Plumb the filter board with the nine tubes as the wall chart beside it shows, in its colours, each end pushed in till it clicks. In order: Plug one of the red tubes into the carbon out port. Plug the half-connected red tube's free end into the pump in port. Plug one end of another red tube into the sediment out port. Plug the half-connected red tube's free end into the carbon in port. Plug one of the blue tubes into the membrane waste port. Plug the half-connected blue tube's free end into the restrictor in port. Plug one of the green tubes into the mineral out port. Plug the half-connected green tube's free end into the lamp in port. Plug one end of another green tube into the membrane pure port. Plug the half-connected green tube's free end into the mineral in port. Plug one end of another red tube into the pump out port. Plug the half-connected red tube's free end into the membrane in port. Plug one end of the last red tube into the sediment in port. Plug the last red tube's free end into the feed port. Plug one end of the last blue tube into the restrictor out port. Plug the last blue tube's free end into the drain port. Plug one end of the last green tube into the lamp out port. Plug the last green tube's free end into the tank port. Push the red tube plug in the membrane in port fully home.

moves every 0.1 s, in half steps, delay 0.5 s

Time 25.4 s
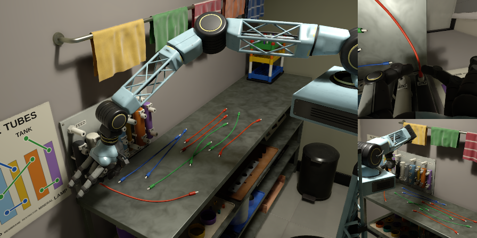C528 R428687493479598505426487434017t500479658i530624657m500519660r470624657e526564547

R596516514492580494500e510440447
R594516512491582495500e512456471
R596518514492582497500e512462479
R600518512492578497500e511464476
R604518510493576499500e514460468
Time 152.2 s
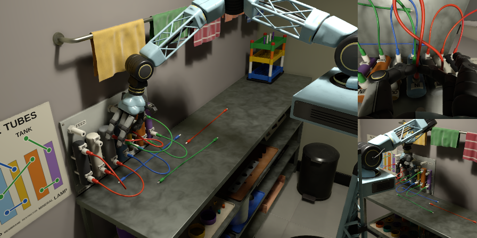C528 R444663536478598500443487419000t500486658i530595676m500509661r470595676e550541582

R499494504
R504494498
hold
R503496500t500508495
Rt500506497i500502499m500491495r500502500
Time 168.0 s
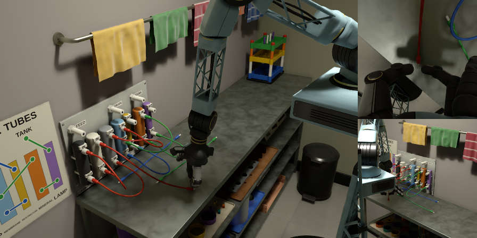C528 R503702506483599502484495599016t500480658i530623658m500519660r470623658e537520490

R493522499499498512500t500502500m500498500r500501499
R494514501499500507500t500505500m500495500
hold
R502498501t500504500m500495500r500502498
Rt500504500m500495500
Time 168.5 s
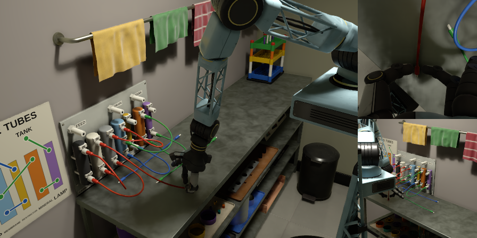C528 R497710506471596499480495598016t500480658i530623658m500519660r470623658e535535472

Rm500495500
Rt500504500m500495500
Rt500504500m500495500
Rt500500499m500499499
Rt500503498i500499500m500494497r500501499
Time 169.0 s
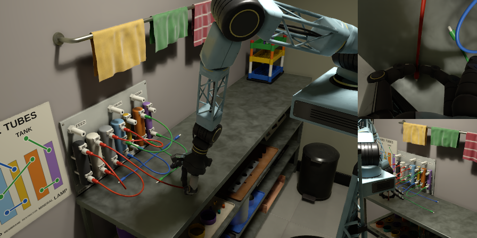C528 R497712506468595499480495598005t500485658i530623658m500513660r470622659e535538469

Rt500504497i500495504m500493496r500496503
Ri500492506r500493506
Ri500494505r500493506
Ri500497502r500495503
Ri500499501r500496503
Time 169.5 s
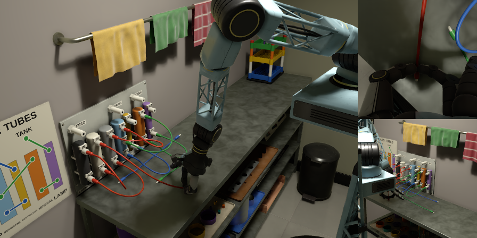C528 R497712506468595499480495598000t500486659i530621660m500509661r470621660e535538469

R500498500t500505497i500499501m500493496r500496503
R501496498i500499500r500493504
R504484498501500496500i500499501m500492496r500497502
R506472495501500493500r500499501e509460517
R508468493501500488500t500506497r500497502e509452535
R506472492502500484500m500491495r500498501e502448562
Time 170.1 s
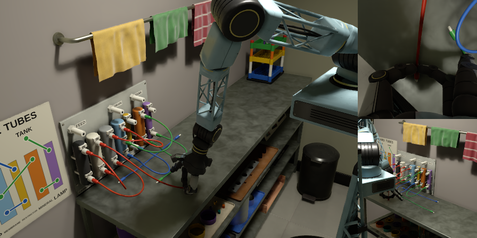C528 R497712506468595499480495598000t500486659i530610669m500509661r470612668e535538469

R502472494503502482500i500502499r500501499
R501474496502502484500t500507496m500489494
R501480496501500486500t500508495m500488493r500506496
R497480498501500488500m500487492
R494482498503500490500
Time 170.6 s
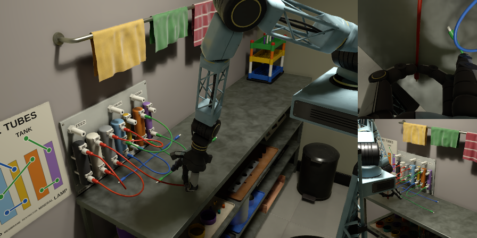C528 R498706504474597500480495598000t500487659i530606671m500509661r470605672e537528476

R498482496501500488500
R500482497500500490500
R498482499500500490500
R499482494500500487500e504504566
R495470491501502483500e506504571
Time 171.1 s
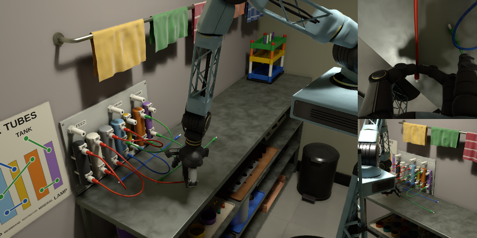C528 R498700503487599503480494598000t500487659i530608670m500509661r470603674e536519505

R493460489502502481500e507504569
R496470492500500487500e506504545
R499490494499500494500t500507496m500489494e501504518
R500500497t500504497i500502498m500493496r500508495
Rt500504498i500505496m500494497r500510493
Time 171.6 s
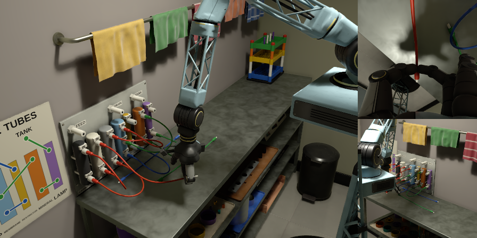C528 R498695502497600504480495598000t500487659i530608670m500509661r470603674e537519526

Rr500511492
Ri500501499r500509494
R501490496500496500500r500508494
R500470490500490500500i500499500
R495446481502480501500
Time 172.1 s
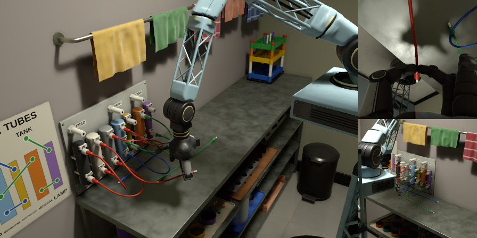C528 R497690500505600505480496598000t500487659i530608670m500509661r470606672e538520532

R485426471502466501500i500501499r500499500
R473416466503450500500e526464515
R462412468503440500500r500497502e524472521
R451418472502434501500e520480523
R440424476502432501500i500501500e513492525
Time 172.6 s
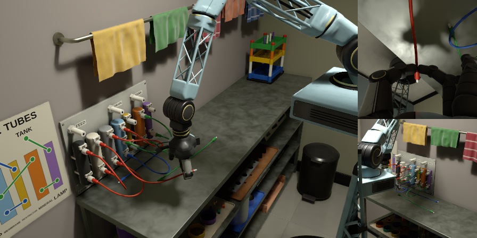C528 R497686499505600505475496597000t500487659i530610668m500509661r470616665e540515531

R431434485502432501500r500499501e504504528
R421444494500432503500e497516530
R413452501500432503500t500505497i500498501m500493496r500498501e490526533
R408458505500432503500t500504497i500499500e485536532
R404460506500432503500i500499500e483542532
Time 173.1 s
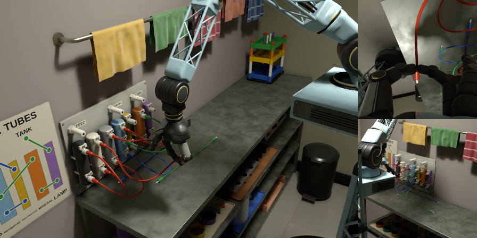C528 R487664491499600508430494571000t500487659i530611667m500509661r470613666e546508536

R408464505500434503500e479546527
R409468503499436504500e478548521
R412470500499436504500i500501500e478550516
R414472497499436504500m500494497r500501500e475554509
R418474495499436504500e475554503
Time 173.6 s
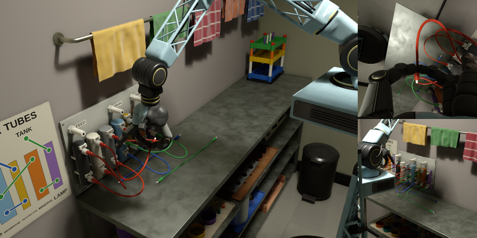C528 R464649490493600507401492514000t500487659i530611668m500509661r470611668e543516545

R424482494499438504500e471560498
R428498498499442504500e472562494
R436516504499450504500m500493496r500501499e472566491
R453526509500462503500t500505497i500499501e478558493
R470526512500476503500i500498501m500492496r500499500
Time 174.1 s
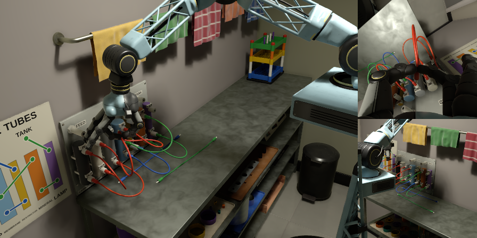C528 R437640490489599499415490449000t500486659i530612667m500509661r470612667e536531548

R487514507500488503500t500506497m500491495r500496502
Rt500506496i500497501r500494504
Rt500507496i500495503m500490494r500493504
Ri500493504m500489494r500493504
R499498502t500508495i500492504m500488493r500493504
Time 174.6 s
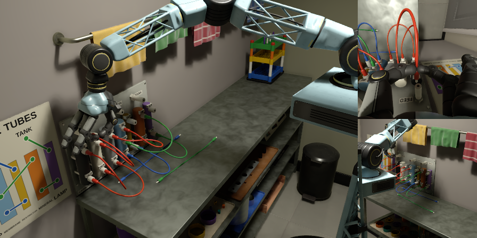C528 R423643490489599493441488420000t500487659i530612668m500509661r470612667e530547546

R491494505500502500500i500493504r500494503
R483492509500504500500i500494503m500487492r500494503
R483496509i500495503r500495502
R488504509i500496502
R493506509r500498501
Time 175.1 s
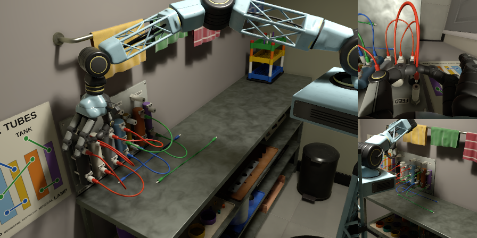C528 R422644491488599493444488418000t500487659i530603672m500509661r470603672e530547546

R494504508500500503500r500498501
R492498507504502508500i500499500
R492492507507502511500
R491490508509502512500t500506497i500501499m500491495r500502499
R487492513509502512500t500505497i500506497m500492496r500505498
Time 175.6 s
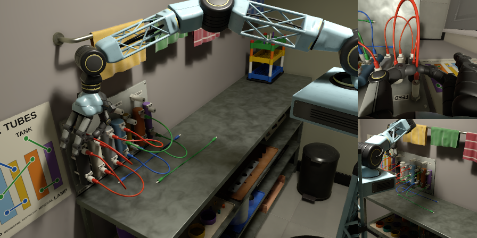C528 R418644493489599493443488419000t500487659i530596676m500509661r470596675e529550544

R486496515507502511500t500506497i500507497m500491495r500507497
R482496519t500506496
R487496517502500504500t500507496m500490494
Ri500499500m500489493r500500499
Rt500508495i500498501m500488493r500498501
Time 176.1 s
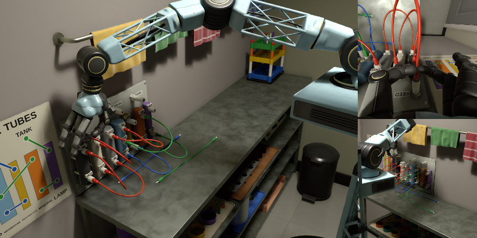C528 R416643494480598499443488419000t500486659i530596675m500509661r470597675e530545544

Ri500497502m500487492r500497502
R491496511i500496502r500496502
R498496503
R504498498i500496501r500497501
R505498496
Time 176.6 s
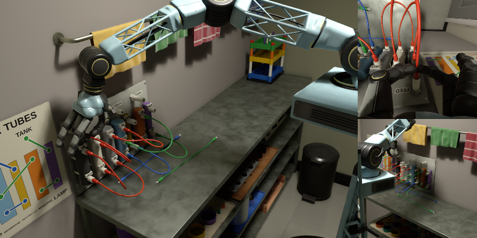C528 R415643495478597501443487419000t500486659i530600673m500509661r470600673e530544544

Rt500508495i500499501r500498501
hold
R503498500
Rr500501500
R501498498t500504497i500508496m500493495r500509496
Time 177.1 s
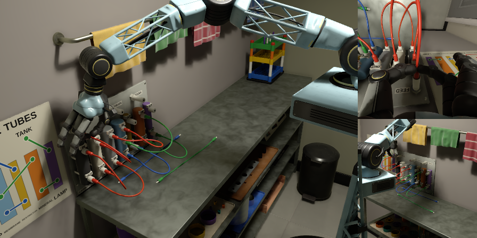C528 R416643495477597501443487419000t500487659i530595676m500509661r470596675e530543544

R500498500t500497499i500520488m500503498r500517491
Rt500493499i500521487m500509499r500522486
R502498501t500492500i500516489m500510500r500520486
R500498503t500494500i500513490r500514489e499506504
R505494504t500497500i500509493m500503500
R524480506501492498500
R547466511501484498500
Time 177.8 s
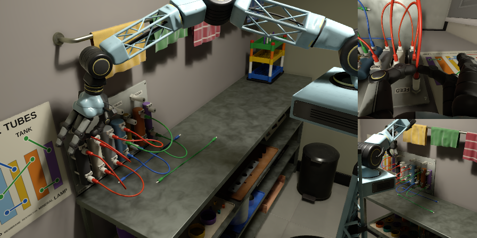C528 R416643495477597501443487419008t500483658i530614665m500514659r470614666e530543544

R572472538500478497500r500501499
R585488566500476497500e556456594
R587508583500474497500e559472604
R585522589499474494500e560484599
R583528592499474494500t500501500e559494594
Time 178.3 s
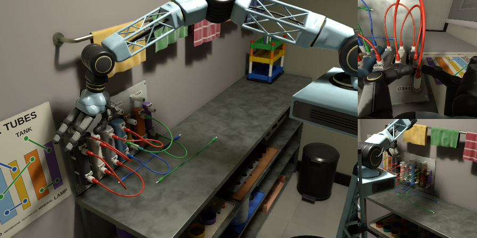C528 R421639496477597501448488416017t500479658i530625657m500519660r470624657e534538549

R582532594501472496500e561500591
R580536595501470496500e562506586
R578538596501468496500e562512583
R574540593502466494500e562520581
R573542595502464494500e561526575
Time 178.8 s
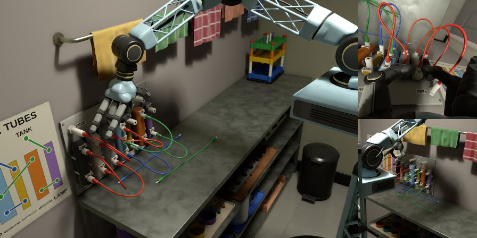C528 R446642519480598495471490405017t500479658i530625657m500519660r470625657e550530574

R570544595504460495500e563530572
R569548594504456495500e561536568
R563552595504456495500e556542561
R556558594505458496500e553546556
R549564594504464498500
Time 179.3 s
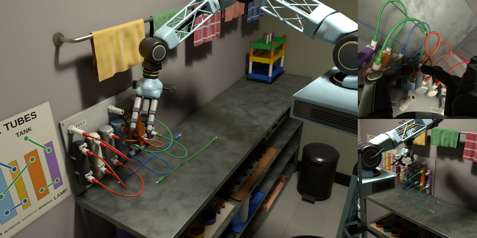C528 R465652542485599492500492400016t500479658i530625657m500519660r470625657e567533597

R546570591502472497500
R539576591502482497500e535554537
R531582590503490500500e530560533
R524588587e526560528
R516590581e517560521
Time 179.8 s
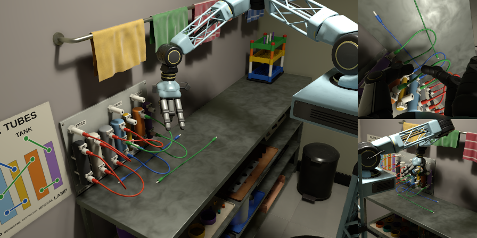C528 R482667568491599490538494408016t500479658i530625657m500519660r470625657e583545613

R504588566500502500500e503564512
R496582550e494560505
R490566530502502501500e490548500
R489544514e485534496
R492520504e488516496
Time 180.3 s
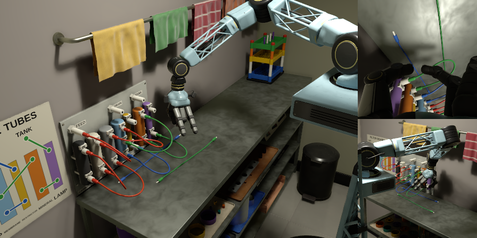C528 R490690592493599490547494412016t500479658i530625657m500519660r470625657e591561622

Re498500499
R500500500
hold
R499504502
R491518508501498498500
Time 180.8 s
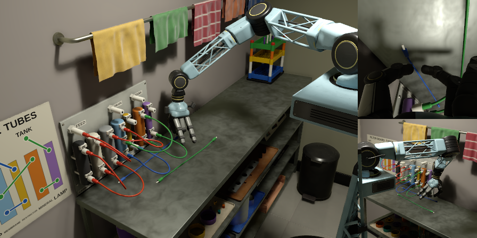C528 R488705600493599490546494412016t500479658i530625657m500519660r470625657e588573622

R485532516502496497500
R482538517504496495500
R487536513504498498500e479532491
R494530508504498498500
R496524505t500502500m500498500
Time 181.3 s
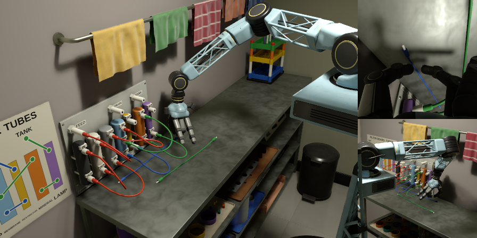C528 R487707600493599491547495412016t500479658i530625657m500519660r470625657e587575622

R497514500t500505500m500495500
hold
Rm500495500
Rt500503500m500495500
R500500500500498500500t500503500m500495500
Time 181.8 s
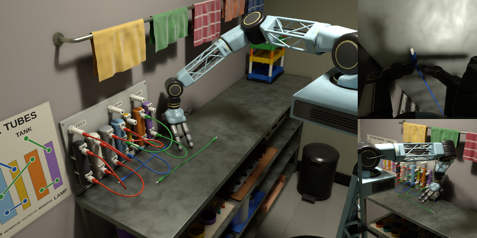C528 R484716604496600493549496413014t500481657i530625657m500518660r470625657e582582619

Rt500503500m500495500
R500500500500500500500t500504500m500495500
Rt500504500m500494500
Rt500500499m500498499
Rt500504498i500498501m500493496r500497503
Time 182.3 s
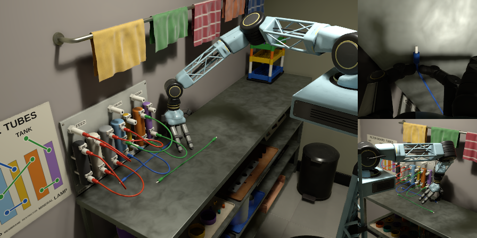C528 R484716604496600493549496413004t500485658i530625657m500512660r470625657e582582619

Rt500507496i500494505m500489493r500493506
Rt500509495i500493506m500487492r500493506
Rt500508496i500492506r500492506
Ri500492506r500492506
Ri500492506r500492506
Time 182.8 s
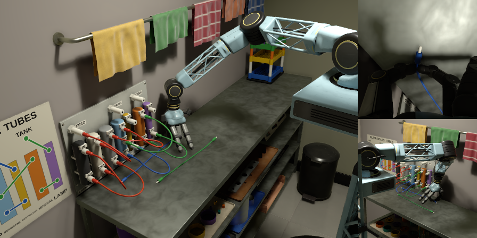C528 R484716604496600493549496413001t500486658i530624658m500510661r470624657e582582619

R502496501i500492505r500492505
R506480502500496500500i500492505r500492505
R515466507501490498500i500492505r500492505
R536464513499478494500i500492505r500492505
R549470515499470492500i500492505r500493504e532484517
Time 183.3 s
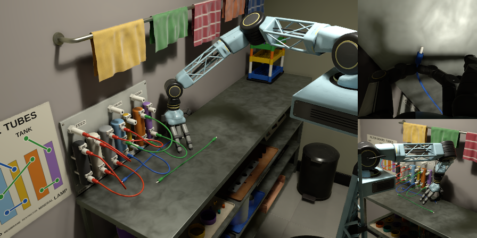C528 R484716603496600493549496413000t500487658i530615665m500509660r470612667e582582619

R534484511499480494500i500492505e521492512
R513496503i500494503e505502504
Rr500498501e500502500
hold
Ri500498501
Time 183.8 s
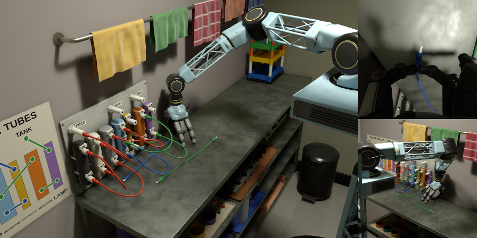C528 R492708606501600493563493422000t500487658i530602673m500509660r470600674e587577622

Ri500497501r500499500
hold
Rr500499500
Rr500498501
hold
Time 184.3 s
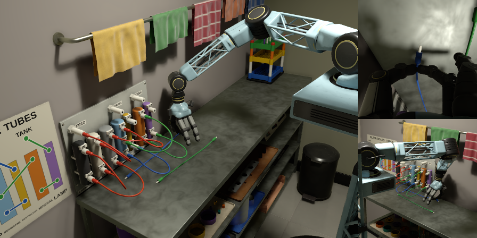C528 R493708606502600492563493423000t500487658i530597676m500509660r470598676e588577622

hold
R518498519
R539498541498500499500
R559498561e556494526
R572498571500500497500e566498529
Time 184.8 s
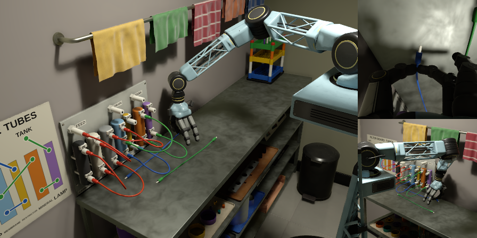C528 R493708606502600492563493423000t500487658i530594676m500509660r470595676e588577622

R580496577498502496500
R584496578498502496500
R588498579498502496500e571490522
R590498573e577494522
R594498568498500496500e577494519
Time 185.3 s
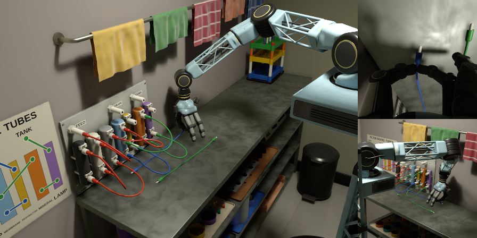C528 R507708620504600492563491423000t500487658i530594676m500509660r470595677e599575627

R598498563498500496500e576494516
R601502556498502496500e576494513
R603502550498502496500e571488510
R605502544498502496500e574486506
R606506539498502496500e575492505
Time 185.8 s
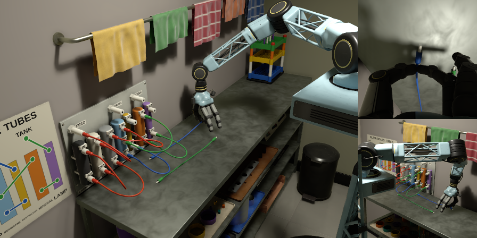C528 R532707640506599489562488422000t500487658i530594676m500509660r470595677e619573633

R599516536e569500503
R585524531500500497500e554510502
R561528519
R537526511i500501500m500488493
R516516505t500503497i500508496m500493495r500508496
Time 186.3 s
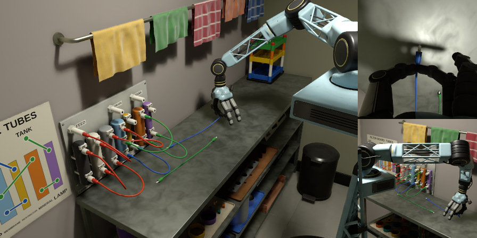C528 R557708651509599488560485422000t500488658i530594676m500509660r470595677e640570636

Rt500497499i500517491m500503498r500520488
R500500500t500492500i500522486m500509500r500521487
Rt500492500i500520486m500510500r500516489
Rt500494501i500515489r500513490
Ri500509493m500503500r500509492
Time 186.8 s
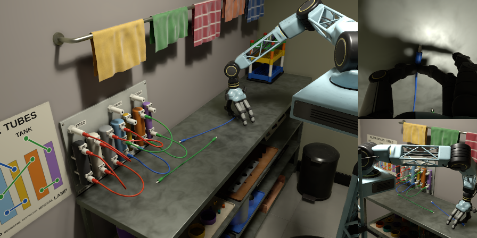C528 R572714656510599487560484422000t500487658i530598675m500509660r470599675e650573636

Rt500499500
hold
Ri500502498
Rr500500501
Rr500500501
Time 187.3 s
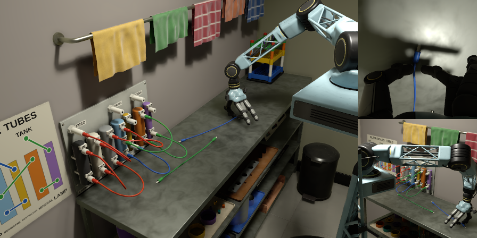C528 R572714656510599487560484422017t500479658i530624657m500519660r470623658e650573636

Rr500500501
hold
hold
hold
hold
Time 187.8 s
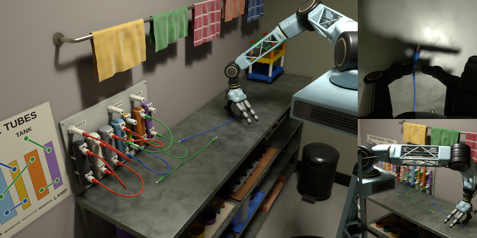C528 R572714656510599487560484422017t500479657i530622659m500519660r470625657e650573636

Rr500502498
hold
R495482496
R488456493
R463446476e487466497
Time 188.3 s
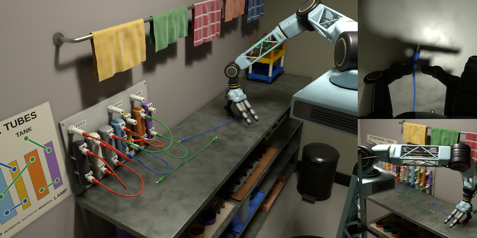C528 R572714656510599487560484422017t500479657i530623659m500519660r470623658e650573636

R434456454502502501500e464472497
R413474440e438482498
R402486434502502501500e427490496
R400494430503502502500e422500496
R400496430503502502500e422504493
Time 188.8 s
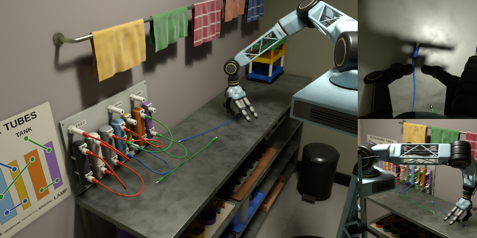C528 R568707654509599488560484422017t500479657i530623659m500519660r470623659e649568636

R399494432502502504500e417502489
R399494432504502505500e421504487
R399492432505504504500e415502482
R401494431503504502500e413502478
R399494432503502502500e416504475
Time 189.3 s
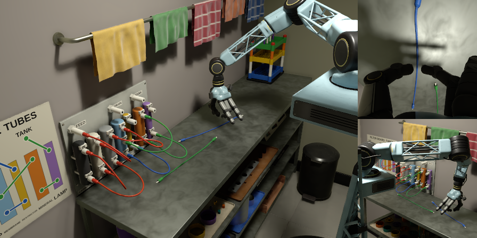C528 R543703636508599490558487420017t500479657i530623659m500519660r470623659e629565634

R401494431502502504500e415510472
R406496435502502504500e419512470
R414496441503500502500e428508469
R432502455503500502500e440512473
R452512468e459516481
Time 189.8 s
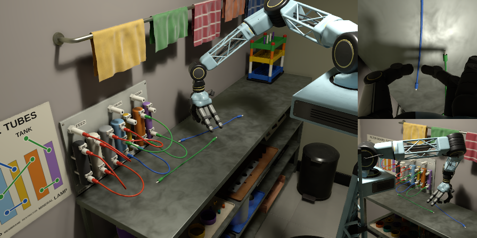C528 R515701618505600493556492418017t500479657i530623659m500519660r470623659e605566629

R476512482
R492506494
hold
hold
R516520505502502501500
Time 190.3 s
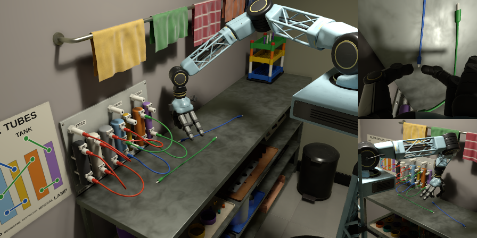C528 R493702603504600495556494417017t500479657i530623659m500519660r470623659e587570621

R531540506
R532546505499502502500
R524544506499502502500e515526509
R516540502e506526505
R509532502t500502500i500502498m500498500r500502498e502520501
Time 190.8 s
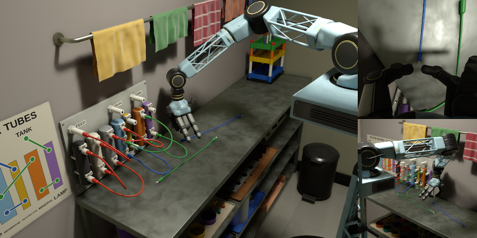C528 R495706604503600496555495417017t500479657i530623659m500519660r470623659e586571621

R504516501t500505500m500495500e500508500
Re502506501
Rm500495500
Rt500503500m500495500
Rt500503500m500495500
